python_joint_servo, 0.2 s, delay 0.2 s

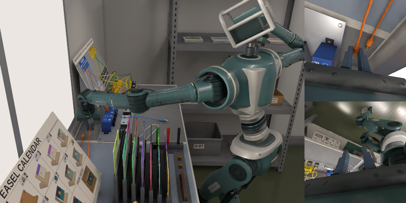R joints 75 109 -29 132 141 -107 -47, 188 -328 351, 3 28 -96, -100 3 -3, 32. L joints 77 56 -88 49 104 -66 -50, 580 486 59, 25 -19 -95, 64 77 1, 14. Torso joints 378. Base. Camera -564 1226 807, 63 -66 -41, -71 -70 2
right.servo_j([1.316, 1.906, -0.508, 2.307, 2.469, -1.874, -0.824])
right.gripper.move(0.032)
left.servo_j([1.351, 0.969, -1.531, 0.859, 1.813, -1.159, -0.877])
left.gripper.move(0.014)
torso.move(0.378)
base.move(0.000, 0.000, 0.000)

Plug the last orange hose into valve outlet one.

right.servo_j([1.319, 1.911, -0.517, 2.311, 2.466, -1.869, -0.830])
left.servo_j([1.572, 1.030, -1.562, 0.966, 1.770, -1.327, -0.849])
left.gripper.move(0.007)
torso.move(0.380)
